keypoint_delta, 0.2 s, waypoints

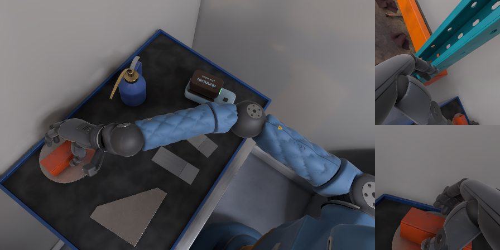R -240 690 227, -46 86 -22, -73 -23 64, 57, tips 17 9 123, 27 83 125, 6 82 124, -16 80 121. L -69 411 -154, -39 33 86, 79 -37 49, 96, tips 17 13 122, 29 -106 124, 6 -107 125, -18 -107 121. Camera 739, 11 90 41, 99 -12 0

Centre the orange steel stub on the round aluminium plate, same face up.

R508471495518506483480494515t500487500i501515500m500516500r499517500 L500500500500500500500500500
